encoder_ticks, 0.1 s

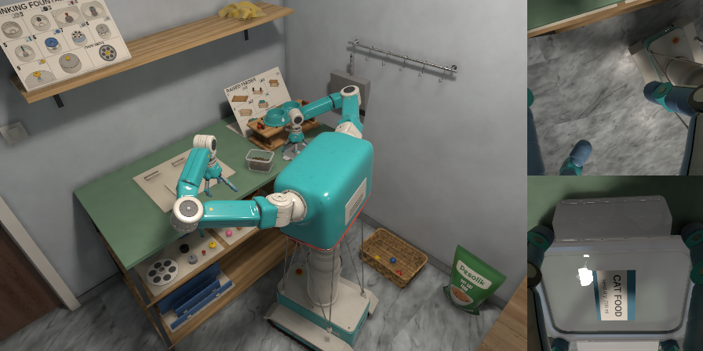R joints 59 87 -65 122 -92 76 18, 380 -377 11, 0 0 -100, -86 -52 -1, 126, tips 0 -71 123, 74 0 122, 0 73 122, -75 0 121. L joints 94 78 -57 120 -64 102 -7, 367 266 238, 0 -1 -100, 27 -96 1, 66, tips 0 40 120, 95 0 110, 0 -40 120, -95 0 110. Torso joints 348. Base. Camera -463 985 1167, 48 -60 -64, -82 -57 -7
2719,3041,1312,3431,997,2912,2249,126,0,-71,123,74,0,122,0,73,122,-75,0,121,3123,2932,1394,3409,1318,3208,1973,66,0,40,120,95,0,110,0,-40,120,-95,0,110,348,0,0,2048

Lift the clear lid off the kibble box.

2720,3038,1311,3429,997,2915,2249,126,0,-73,123,76,0,122,0,74,122,-76,0,121,3123,2932,1394,3408,1317,3208,1973,66,0,39,119,96,0,108,0,-40,121,-97,0,107,348,0,0,2048
